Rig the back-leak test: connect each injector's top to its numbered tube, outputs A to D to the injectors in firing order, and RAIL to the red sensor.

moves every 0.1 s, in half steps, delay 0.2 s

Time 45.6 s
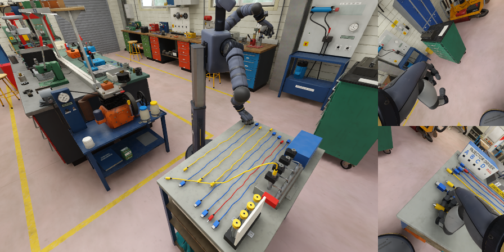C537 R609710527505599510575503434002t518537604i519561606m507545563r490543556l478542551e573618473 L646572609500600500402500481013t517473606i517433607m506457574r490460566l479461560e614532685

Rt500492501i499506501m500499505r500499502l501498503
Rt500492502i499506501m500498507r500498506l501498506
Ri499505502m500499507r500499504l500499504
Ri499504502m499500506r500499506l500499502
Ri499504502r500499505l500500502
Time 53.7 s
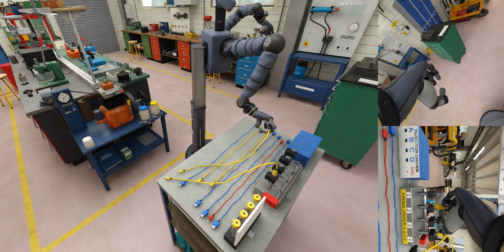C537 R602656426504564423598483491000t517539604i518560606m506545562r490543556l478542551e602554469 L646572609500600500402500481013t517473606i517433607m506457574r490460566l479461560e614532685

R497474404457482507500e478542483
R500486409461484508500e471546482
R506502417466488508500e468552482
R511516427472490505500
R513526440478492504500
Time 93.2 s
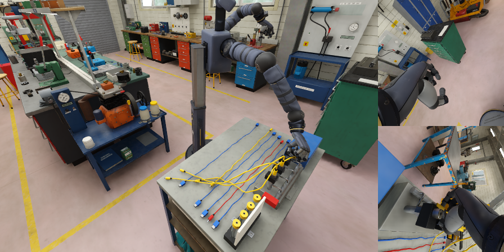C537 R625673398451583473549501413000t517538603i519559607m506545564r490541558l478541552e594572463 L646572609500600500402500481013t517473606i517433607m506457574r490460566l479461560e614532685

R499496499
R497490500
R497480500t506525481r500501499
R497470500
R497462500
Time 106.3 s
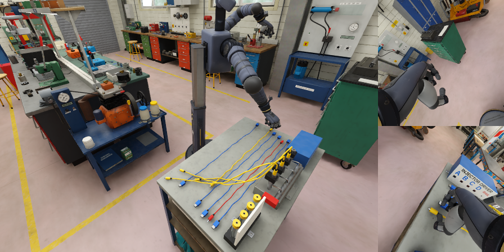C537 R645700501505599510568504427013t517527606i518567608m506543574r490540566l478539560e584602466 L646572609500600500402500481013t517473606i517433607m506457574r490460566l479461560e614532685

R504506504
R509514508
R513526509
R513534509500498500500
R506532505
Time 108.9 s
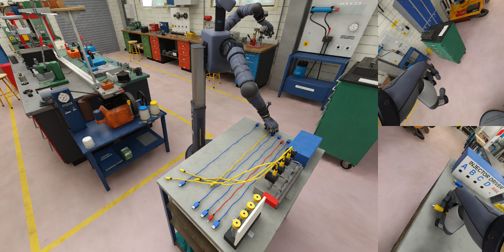C537 R645710500505599510569503428001t517534606i519558607m506543573r490540565l479539559e582610469 L646572609500600500402500481013t517473606i517433607m506457574r490460566l479461560e614532685

Rt505529479i506472477m500500497r500500497l501500498
Rt505528480m500500497l501500498
Ri507471476m500500497r500500497l500500498
hold
R500496500m500500497r500501497l500500498
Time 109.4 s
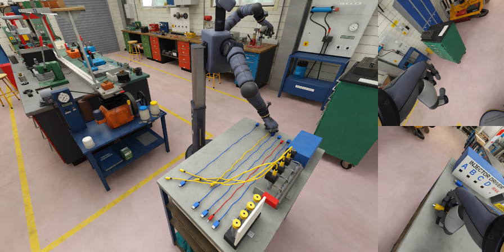C537 R645710500505599510569504428000t517538604i519559607m506543569r490540561l479539555e582610469 L646572609500600500402500481013t517473606i517433607m506457574r490460566l479461560e614532685

R500488500497500500500
R499476499496498502500
R498464496492496503500m500501498r500501499l500501499
R496450483485492505500
R492442469481490507500
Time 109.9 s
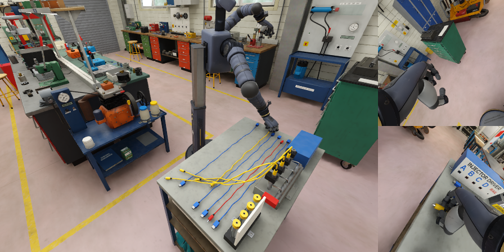C537 R645707500505600508569503428000t517538604i519559607m506543565r490540557l479539553e582608468 L646572609500600500402500481013t517473606i517433607m506457574r490460566l479461560e614532685

R486436453475488510500i508470475m500501499r499501499l500501499
R482434439469484510500
R480432429465482512500
R477434424464482514500
R476434418463482515500
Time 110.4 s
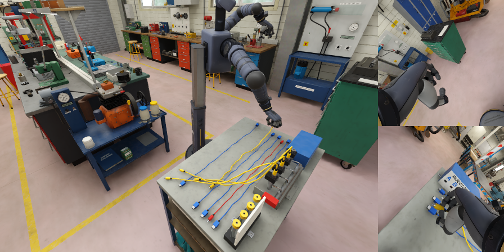C537 R641690487497599485578493438000t517538604i518559607m506545563r490542556l478541551e588587463 L646572609500600500402500481013t517473606i517433607m506457574r490460566l479461560e614532685

R475434417463482515500
R475434417463482515500
R476434418460480515500t506527481r500501500l500501500
R478436416458478514500
R479440415457476513500
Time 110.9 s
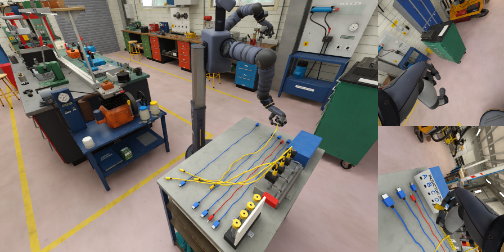C537 R635673466490588454588486454000t517538604i518559607m506545563r490542556l478541551e594565464 L646572609500600500402500481013t517473606i517433607m506457574r490460566l479461560e614532685

R479442412454474513500
R480444411453472511500
R483448410451470510500
R485454412451470510500
R490466414455472511500
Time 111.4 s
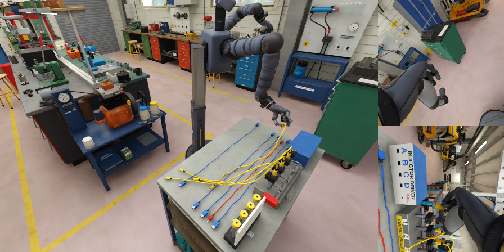C537 R629654439498557418598484486000t517538604i518559607m506545563r490543556l478542551e601550469 L646572609500600500402500481013t517473606i517433607m506457574r490460566l479461560e614532685

R496480417458476511500t505526482i508470474
R504498423462480509500
R508514430468482509500
R511524443475486507500
R510530455480490504500
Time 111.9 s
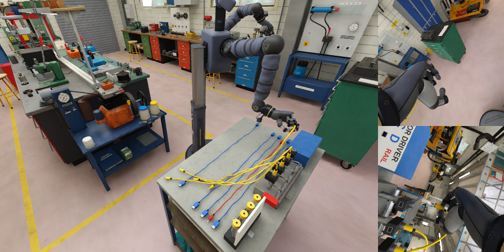C537 R629647416515522404599494514000t518538604i518559607m506545563r490543556l478542551e599559467 L646572609500600500402500481013t517473606i517433607m506457574r490460566l479461560e614532685

R508528470487494502500
R503524481493496502500
R501516493
R500512500
hold
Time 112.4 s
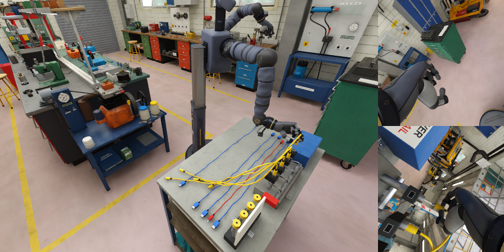C537 R631654406522510403598500522000t518538604i518559607m506545563r490543556l478542551e593570463 L646572608500600500402500481013t517473606i517433607m506457574r490460566l479461560e614532685

hold
hold
hold
hold
Rt505526483i508470473
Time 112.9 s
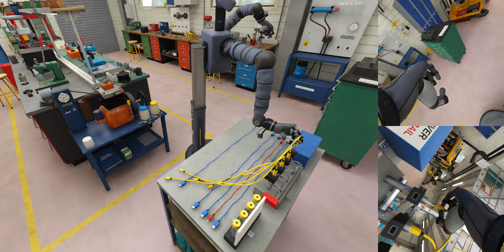C537 R631655406522510403598500522000t518538604i518559607m506545563r490543556l478542551e593570463 L646572609500600500402500481013t517473606i517433607m506457574r490460566l479461560e614532685

R500500500
hold
hold
R497504500497500497500
R496510499495500493500
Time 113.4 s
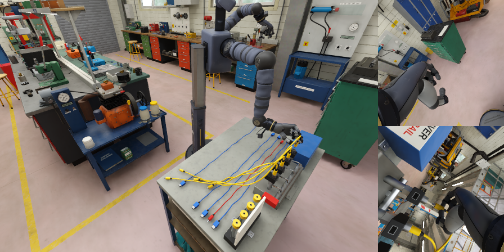C537 R631655406522510403598500522000t517538604i518559607m506545563r490543556l478542551e593570463 L646572609500600500402500481013t517473606i517433607m506457574r490460566l479461560e614532685

R496512499497498492500
R499514499497498495500
R499516499
R497514500
R499510501
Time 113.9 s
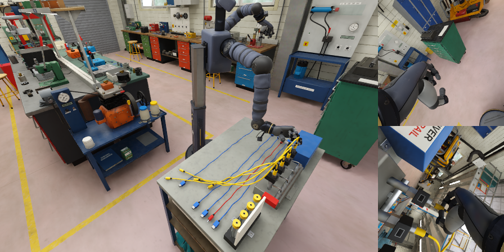C537 R631658405523506403597496523000t517538604i518559607m506545563r490543556l478542551e590575462 L646572608500600500402500481013t517473606i517433607m506457574r490460566l479461560e614532685

R497510500
hold
hold
hold
Rt506525483i508469472m499496508
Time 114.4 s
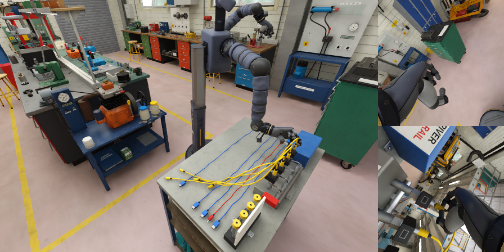C537 R630659406523506403597496523000t517538604i518560607m506545563r490543556l478542551e588578462 L646572609500600500402500481013t517473606i517433607m506457574r490460566l479461560e614532685

hold
Rm500496507
Rt505525484m500496507
Rm500496507
Rm500497507
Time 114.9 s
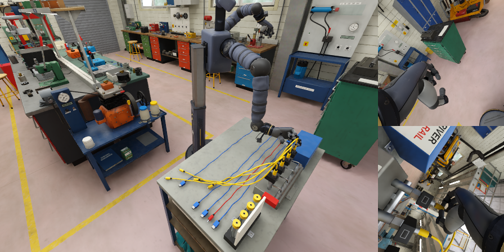C537 R630660406523506403597496523000t518538604i518560606m506540571r490543556l478542551e588578462 L646572609500600500402500481013t517473606i517433607m506457574r490460566l479461560e614532685

Rm500497507
hold
hold
R497508500m500499508
R494512500m500499509
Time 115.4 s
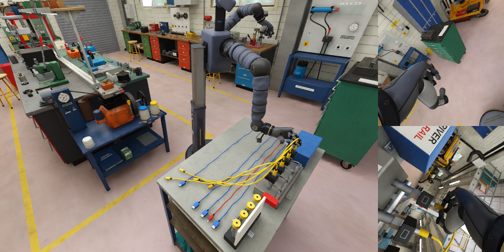C537 R630660405523506403597496523000t517538604i518559606m506534581r490543556l478542551e588578462 L646572609500600500402500481013t517473606i517433607m506457574r490460566l479461560e614532685

R494516500m500501510
R494520500m499503512
R494520500m499505512
Rm499507510
hold
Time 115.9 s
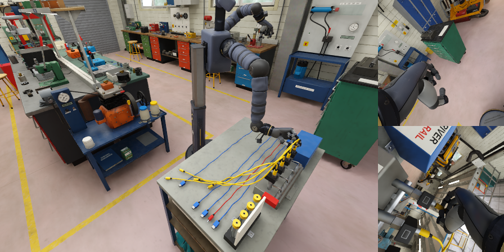C537 R630660405523505403597495523000t516539605i518561608m505531588r490543556l478542551e588580462 L646572609500600499402500481013t517473606i517433607m506457574r490460566l479461560e614532685

hold
R492522501
R492528501
R490532502
R490530499
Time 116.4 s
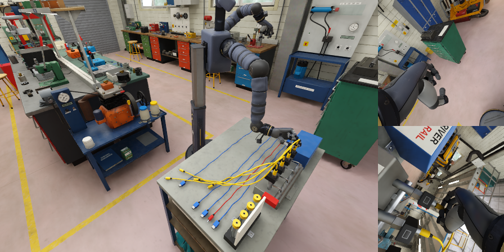C537 R630661406523505403597495523000t516540606i518562608m505532589r490543556l478542551e587581462 L646572609500600499402500481013t517473606i517433607m506457574r490460566l479461560e614532685

R490528499
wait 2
R491530498
R491528498
R496514499500500503500
R499500501499500501500
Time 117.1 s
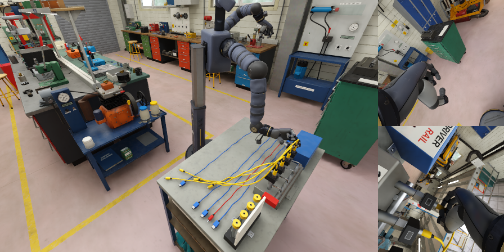C537 R630662406523504403597495523000t516540606i518562608m505532589r490543556l478542551e586582462 L646572610500600499402500481013t517473606i517433607m506457574r490460566l479461560e614532685

R499496501
hold
hold
hold
R499500501
